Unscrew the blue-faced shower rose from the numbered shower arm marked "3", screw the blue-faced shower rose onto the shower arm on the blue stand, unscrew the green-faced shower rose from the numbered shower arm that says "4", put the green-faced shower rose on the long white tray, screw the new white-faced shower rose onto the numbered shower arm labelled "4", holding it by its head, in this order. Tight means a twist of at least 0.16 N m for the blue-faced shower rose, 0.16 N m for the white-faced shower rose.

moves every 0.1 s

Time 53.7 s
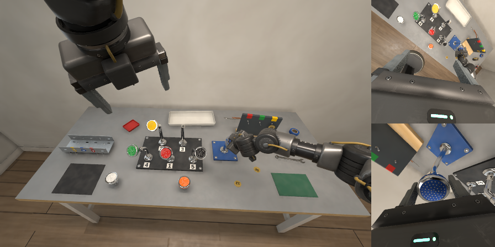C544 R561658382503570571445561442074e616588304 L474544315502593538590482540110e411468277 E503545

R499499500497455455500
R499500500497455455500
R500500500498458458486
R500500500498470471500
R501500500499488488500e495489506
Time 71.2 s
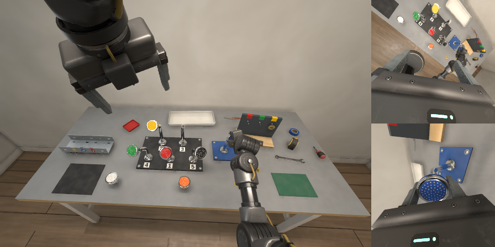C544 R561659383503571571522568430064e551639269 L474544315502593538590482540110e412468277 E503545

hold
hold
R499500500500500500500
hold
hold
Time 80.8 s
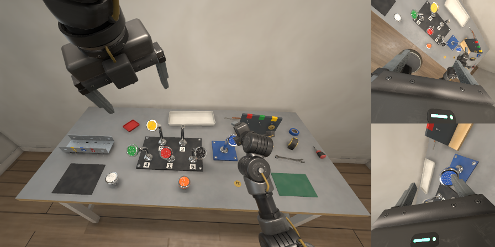C544 R560634374504560580547570446087e568641266 L474545318507592538588476542110e407471280 E503545

L487523538500492481500e458531525
L482531543499488477500e451541527
L477538546499484475500e445551526
L471545546499480472500e440560521
L465552543499476472500e439567515
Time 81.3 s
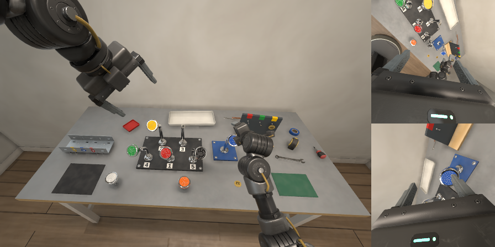C544 R560634374504560580547570446087e569641266 L465560338531586541563449559110e385491292 E503545

L457557537498473473500e441570506
L451561530498470476500e445571498
L447563521498469478500e450569488
L446562511498469481500e456563480
L447557503497470485500
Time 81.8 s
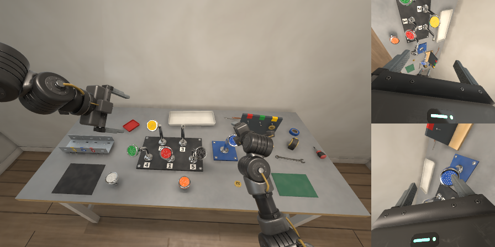C544 R561634374504560580547570446087e569641266 L443589351540573556506437578110e360523290 E503545

L451551496497473489500
L460541493498478492500
L470530492498484495500
L482518494499490497500
L492508497
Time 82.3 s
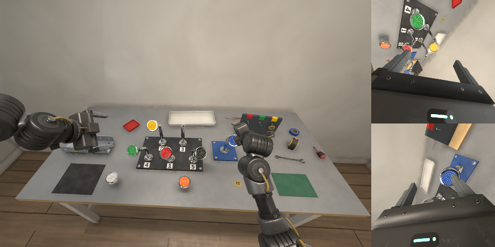C544 R561634374504560580547570446087e569641266 L425607349529571565472442576110e350539280 E503545

L498502499500498500500
hold
hold
hold
L501513502
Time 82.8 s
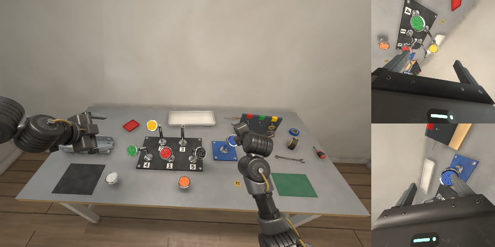C544 R560634374504560580547570446087e568641266 L424608349528571565471442576110e349540280 E503545

L502527505500500500477
L503543507
L504551509
L504556509
L504554509
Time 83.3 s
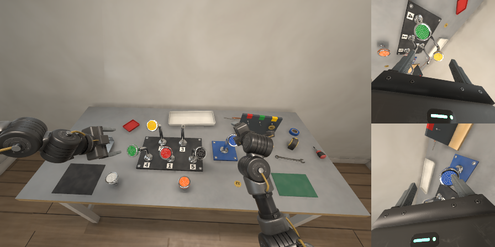C544 R561634374504560580547570446087e569641266 L426627352527571565471442576087e352551286 E503545

L504549507
L503544506
L503536506
L502530505
L502523504
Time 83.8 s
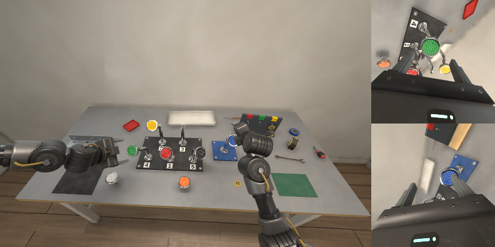C544 R561634374504560580547570446087e569641266 L427646355528571565471442576087e356563291 E503545

L501517502
L501509501
hold
hold
hold
hold
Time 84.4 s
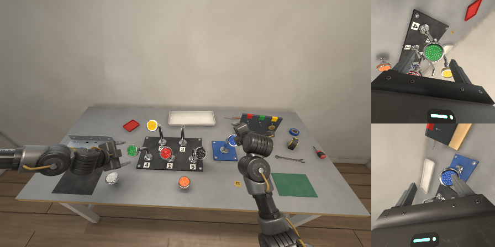C544 R560634374504560580547570446087e569641266 L428652356528571565471442576087e357566292 E503545

L504508508499501500500
L509516517e515508518
L511522522e520510523
L511522522
L509519519
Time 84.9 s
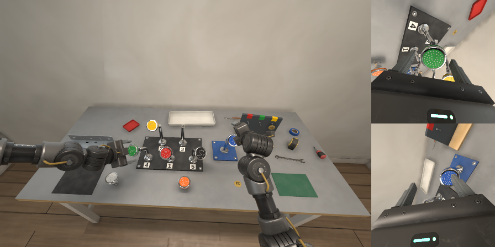C544 R560634374504560580547570446087e569641265 L431660364528571564472442577087e363569299 E503545

L507516515
L505512511
L504509508500500499460
L502506504500500500460
L501502502500500500460
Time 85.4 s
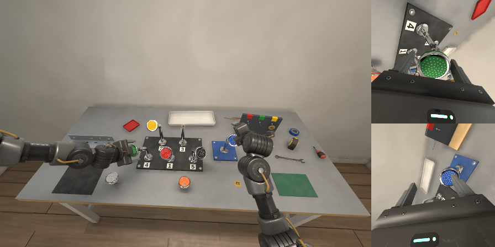C544 R560634374504560580547570446087e569641266 L434665369529571564471442577079e368573304 E503545

hold
L499499500500500500460
L500500499500500500490
L500500499499497497490
L500500499493483484490
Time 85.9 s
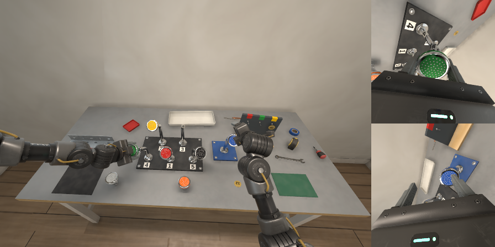C544 R560634374504560580547570446087e569641266 L434665369529571564468444576064e368573304 E503545

L500500499487467470500
L500500499482455459500e494511490
L500500498481452457500
L500500498481453457500
L500500498481453457500
